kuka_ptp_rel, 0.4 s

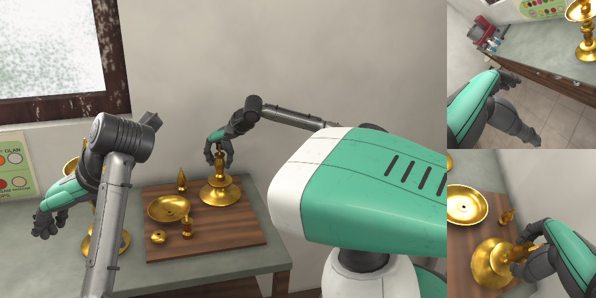R joints 137 92 -106 107 77 -72 26, 526 -464 917, -2 -1 -100, 98 -18 -2, 36, tips 15 22 124, 24 73 125, 6 72 125, -10 41 59, -22 40 54. L joints 121 36 -53 99 73 -115 53, 520 133 1138, 0 0 -100, -100 0 0, 96, tips 15 12 123, 21 -106 124, 4 -106 125, -13 -107 122, -28 -104 102. Torso joints 127. Base. Camera 143 514 1568, 31 -81 -50, -94 -35 -1

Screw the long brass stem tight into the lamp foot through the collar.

R: PTP_REL {A1 -4.67, A2 -7.16, A3 1.78, A4 -20.68, A5 34.61, A6 -5.57, A7 -62.22}
R: GRIP(27.8)
R: SET_thumb({thumb_x 0.0, thumb_y 4.2, thumb_z -0.1})
R: SET_index({index_x 0.0, index_y -4.6, index_z 0.1})
R: SET_middle({middle_x 0.2, middle_y -4.3, middle_z 0.0})
R: SET_ring({ring_x 0.1, ring_y -0.4, ring_z 5.8})
R: SET_little({little_x -0.2, little_y -0.2, little_z 5.4})
L: PTP_REL {A1 -0.04, A2 0.05, A3 0.01, A4 0.00, A5 0.00, A6 0.03, A7 -0.04}
